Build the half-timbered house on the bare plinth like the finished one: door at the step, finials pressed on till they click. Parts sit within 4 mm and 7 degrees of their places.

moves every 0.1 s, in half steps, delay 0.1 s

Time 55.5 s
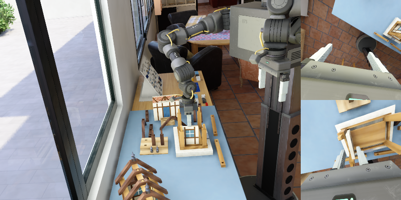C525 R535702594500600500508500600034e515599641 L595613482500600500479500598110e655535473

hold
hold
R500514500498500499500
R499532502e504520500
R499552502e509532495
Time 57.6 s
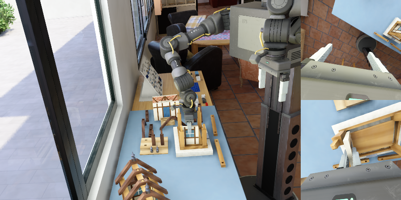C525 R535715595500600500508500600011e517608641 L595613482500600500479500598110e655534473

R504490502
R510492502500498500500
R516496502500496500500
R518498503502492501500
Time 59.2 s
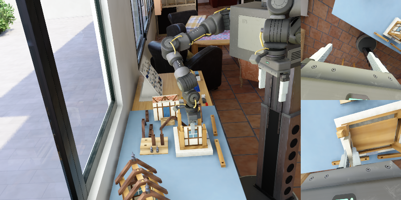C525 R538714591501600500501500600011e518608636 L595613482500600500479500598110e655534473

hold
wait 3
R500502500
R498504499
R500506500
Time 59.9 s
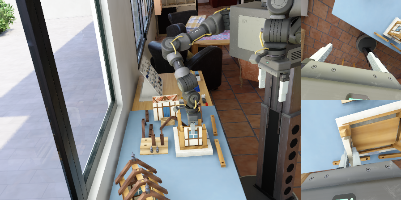C525 R538714590501600500501500600011e519608635 L595613482500600500479500598110e655534473

R500508500
R500508500
R500508500
R499508502498498499500
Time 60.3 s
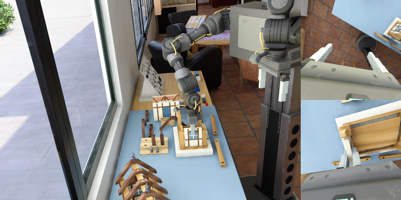C525 R538715590500600500501500600011e519609635 L595613482500600500479500598110e655534473

hold
hold
hold
hold
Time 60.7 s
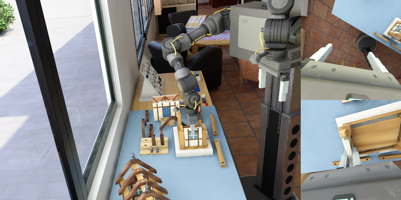C525 R538715590500600500501500600011e519609635 L595613482500600500479500598110e655535473

R500502500
R500496500
R499496502
R499498502500502500500
R501504503
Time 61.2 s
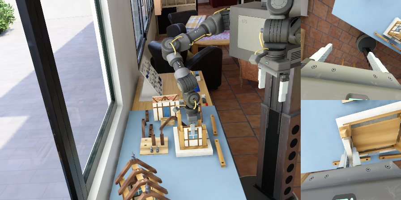C525 R538714590501600500501500600011e519608636 L595613482500600500479500598110e655535473

R502506501
R502506501
R500506500
R500504500
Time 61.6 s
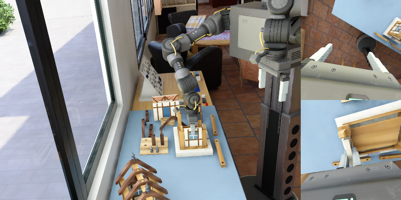C525 R538716590501600500502500600011e519609636 L595613482500600500479500598110e655534473

hold
R502498501
hold
hold
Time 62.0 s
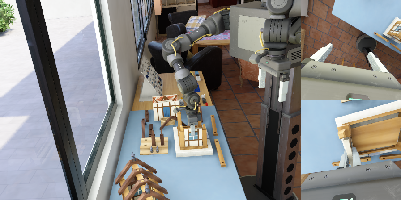C525 R539716590501600500501500600011e519610636 L595613482500600500479500598110e655534473

R500504500
R500508500
R500512500
R500510500
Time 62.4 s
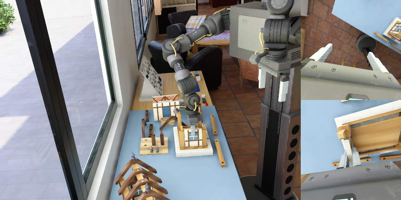C525 R539717590501600500501500600011e520610636 L595613482500600500479500598110e655534473

R500508500
hold
hold
R500502500500500500523
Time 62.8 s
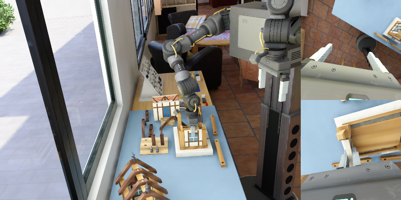C525 R539718590500600500501500600011e520611635 L595613482500600500479500598110e655534473

hold
hold
hold
R502496501
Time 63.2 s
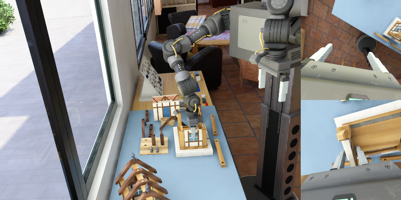C525 R538719590500600500501500600034e520612635 L595613482500600500479500598110e655534473

R501476503
R499452502e486460503
R495424507
R492412518
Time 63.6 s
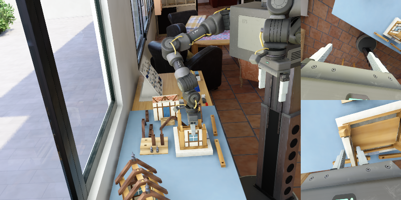C525 R538712590500600500501500600034e519608636 L595613482500600500479500598110e655535473

R482422544
R470444572
R462464592501498498500
R455474603e475464602
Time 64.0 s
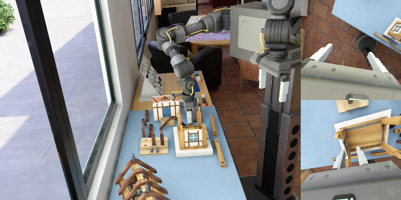C525 R534698600500600500501500600034e513596645 L595613481500600501479499598110e655535473

R454480606500498500500
R456480605
R458484606
R456486605500498500500
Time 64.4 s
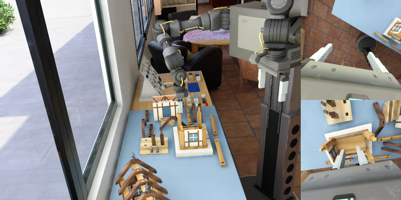C525 R525693622500600499500501600034e509590667 L595613482500600500479500598110e655534473

R456496607
R456506605e516488602
R454512605502498501500e523502601
R454514605e531512604
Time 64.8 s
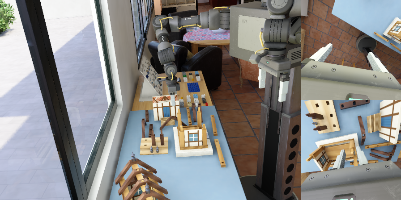C525 R515693643500600499499501600034e510587690 L595613482500600500479500598110e655535473

R456518605e534516594
R456522605500498500500e533504581
R456528601e533510568
R457536599e536524565
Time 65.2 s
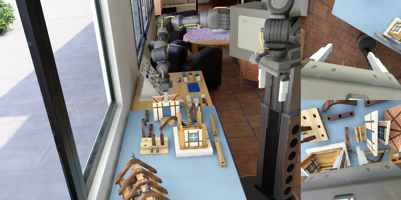C525 R506697665501600500497500600034e517589709 L595613482500600500479500598110e655535473

R462540591
R467540579
R474530556499498502500
R482520538
